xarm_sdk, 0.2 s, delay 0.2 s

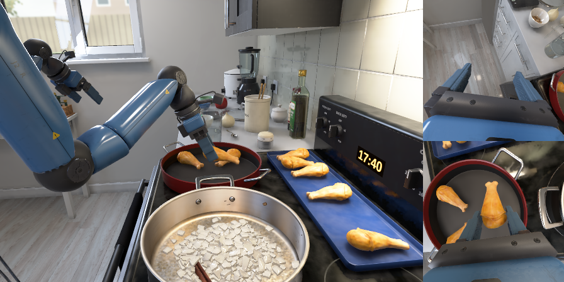R 543 -306 104, 27 -32 -91, -80 -59 -2, 53. L 536 213 219, 66 10 -75, 16 -99 0, 94. Base. Camera -43 -671 388, 80 49 -34, 52 -86 -3
right.set_servo_cartesian([543.1, -306.3, 104.1, -178.5, -24.8, -54.2])
right.set_gripper_position(483)
left.set_servo_cartesian([536.4, 212.5, 218.9, -180.0, -41.7, 9.0])
left.set_gripper_position(850)
base.move(0.0, 0.0, 0.0)

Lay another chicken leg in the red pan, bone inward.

right.set_servo_cartesian([541.3, -207.1, 90.1, -178.4, -18.8, -54.2])
right.set_gripper_position(452)
left.set_servo_cartesian([536.3, 212.7, 218.9, -180.0, -41.7, 9.0])
base.move(0.0, -0.1, 0.0)
